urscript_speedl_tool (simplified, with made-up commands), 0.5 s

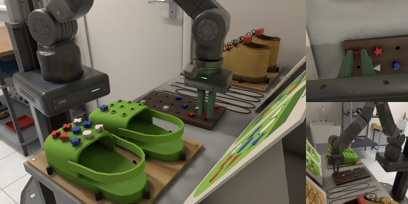R 131 333 595, 0 100 0, -84 0 55, 14. Camera 365, -2 45 89, 100 4 0

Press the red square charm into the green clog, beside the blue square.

speedl(in_tool([0.085, 0.107, -0.134, 0.00, 0.02, 0.05]), a=5)
rq_move(255)
